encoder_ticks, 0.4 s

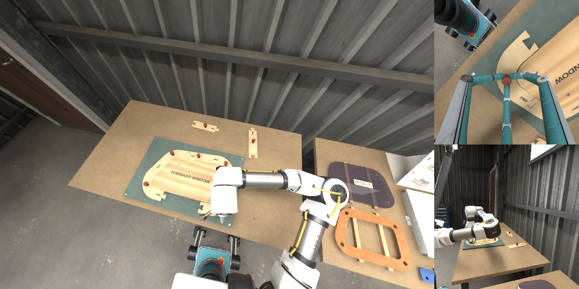R joints 120 25 -78 123 -73 98 -92, 375 4 882, 4 2 -100, 98 21 4, 12, tips 0 -13 198, 10 6 198, -10 7 198. Torso joints 144. Base. Camera 302 7 1632, 47 8 -88, 17 -99 0
3413,2334,1164,3446,1218,3160,998,12,0,-13,198,10,6,198,-10,7,198,144,0,0,2048

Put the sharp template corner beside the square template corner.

3415,2333,1166,3445,1221,3162,999,19,0,-17,198,14,8,198,-14,8,199,143,0,0,2048
